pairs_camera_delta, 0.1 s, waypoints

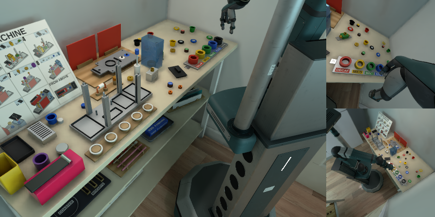R 294 -367 1111, 4 83 55, -33 -51 79, 35, tips 15 12 124, 15 81 125, 6 44 75. Base. Camera 1471, 7 -74 -66

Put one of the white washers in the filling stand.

position x=-59 y=+10 z=-19 rotation rx=+1.7 ry=-8.7 rz=-9.2 grip=+1 thumb thumb_x=+0 thumb_y=-1 thumb_z=+0 index index_x=+0 index_y=+0 index_z=+0 middle middle_x=+0 middle_y=+0 middle_z=+0 | base forward=+1 left=+0 turn_left=+0.0
